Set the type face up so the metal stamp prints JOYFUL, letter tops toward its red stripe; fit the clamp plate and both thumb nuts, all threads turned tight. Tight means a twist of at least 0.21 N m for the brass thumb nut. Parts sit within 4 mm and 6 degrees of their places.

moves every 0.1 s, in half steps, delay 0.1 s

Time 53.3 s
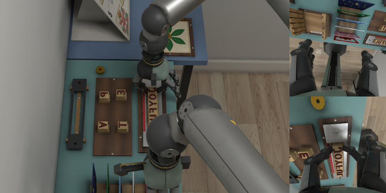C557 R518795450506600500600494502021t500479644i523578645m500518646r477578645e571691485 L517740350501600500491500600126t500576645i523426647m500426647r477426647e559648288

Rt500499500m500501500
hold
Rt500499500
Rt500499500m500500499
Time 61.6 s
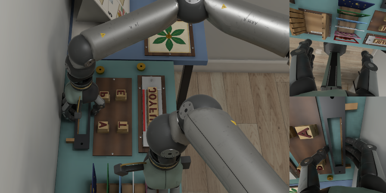C557 R467799432497600500400497497042t500468645i523528647m500528647r477528647e536699448 L517740350501600500491500600126t500576645i523426647m500426647r477426647e559648288

Rt500523492i500490497m500490497r500490497
Rt500523492i500490497r500489497
Rt500521493i500489497m500489497
Rt500520494m500489498
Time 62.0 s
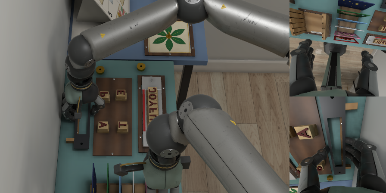C557 R467800432497600500400497497038t500471644i523526646m500527646r477526646e536699448 L517740350501600500491500600126t500576645i523426647m500426647r477426647e559648288

Ri500489498
Rt500519494m500490498
R502492498i500490498
R502470498r500490498
R508448500t500518495
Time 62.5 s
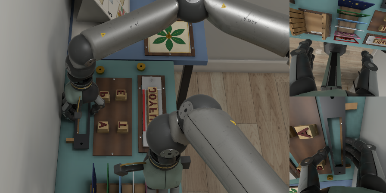C557 R467799432497600500400497497038t500471644i523526647m500526646r477526646e537699449 L517740350501600500491500600126t500576645i523426647m500426647r477426647e559648288

R533442500e520462532
R558450503m500491498
R578472505t500517495
R591490506i500491498
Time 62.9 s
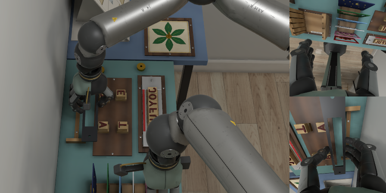C557 R475788432496600500400496497038t500471644i523526646m500526646r477526647e541692456 L517740350501600500491500600126t500576645i523426647m500426647r477426647e559647288

R595498506500502500500r500491498
R595498506e550500557
R595498504e548500548
R595500504e552506549
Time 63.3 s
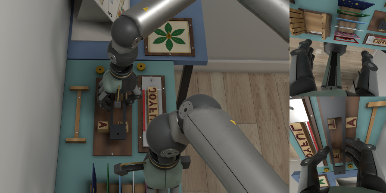C557 R495788434496600500400496498038t500471644i523526647m500526646r477526647e554691472 L517740350501600500491500600126t500576645i523426647m500426647r477426647e559648288

R595500506e552510545
R589504505
R569516503502500498500
R542526502
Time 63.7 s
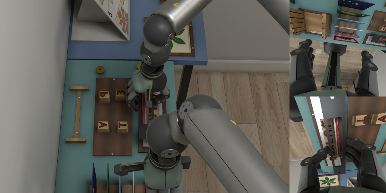C557 R514789435496600501400496498038t500471644i523526647m500526646r477526647e566693482 L517740350501600500491500600126t500576645i523426647m500426647r477426647e559648288

R518518500
R507504497
hold
hold
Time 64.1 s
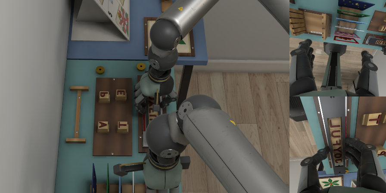C557 R518792435497600501400497498038t500471644i523526647m500526646r477526647e568695484 L517740350501600500491500600126t500576645i523426647m500426647r477426647e559648288

hold
R504500499498502502500
R505504497495502503500
R502506498
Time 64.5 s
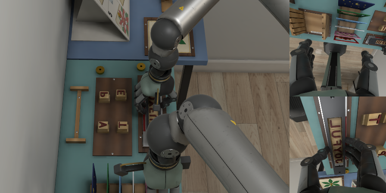C557 R518792435496600500400496499038t500471644i523526647m500526646r477526647e569695484 L517740350501600500491500600126t500576645i523426647m500426647r477426647e559648288

R502508498
R503510496
R503510496
R502508498
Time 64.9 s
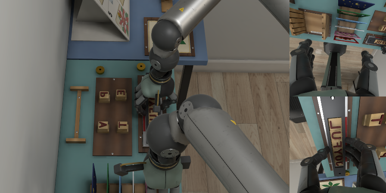C557 R518795435495600499400495499038t500471644i523527647m500526646r477526646e569697485 L517740350501600500491500600126t500576645i523426647m500426647r477426647e559648288

R502510498
R502498498
hold
Rt500514496i500493498m500493498r500492498
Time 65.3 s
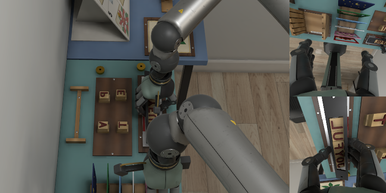C557 R518795435496600499400496499028t500477643i523523646m500522645r477523646e569697484 L517740350501600500491500600126t500576645i523426647m500426647r477426647e559648288

R500496498i500493499m500493499r500490498
hold
Ri500493498r500489497
Rt500510497i500493498r500493498
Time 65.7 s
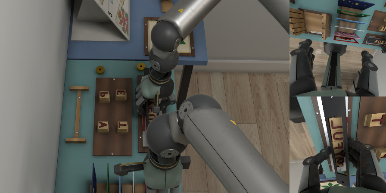C557 R518795435495600499400495499025t500479643i523521646m500522646r477521646e569697484 L517740350501600500491500600126t500576645i523426647m500426647r477426647e559648288

R502492498t500503500i500497499m500497499r500497499
R504482499t500496501i500500501m500501500r500501500
R504476499t500495502i500501501
R502482498
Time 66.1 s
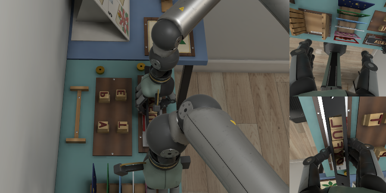C557 R518793435495600499400495499027t500477644i523522647m500522646r477521646e569697485 L517740350501600500491500600126t500576645i523426647m500426647r477426647e559648288

Rt500499501
hold
Rt500499500i500502500m500503501r500503501
Rt500498500i500503500
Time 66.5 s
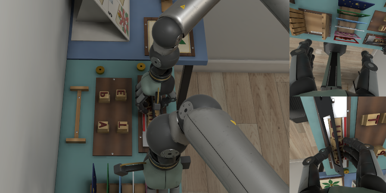C557 R518792435495600499400495499029t500475645i523522647m500522646r477522646e570696485 L517740350501600500491500600126t500576645i523426647m500426647r477426647e559648288

hold
Rr500502500
hold
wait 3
R502498498502500502500t500501500i500499500r500499500
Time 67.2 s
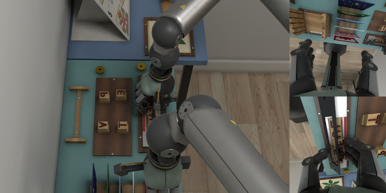C557 R518792435495600499400495499034t500473645i523525647m500525647r477525647e570696485 L517740350501600500491500600126t500576645i523426647m500426647r477426647e559648288

R504496499502500511500
R506496499500500520500
R508494502499500526500
R510494502499500526500
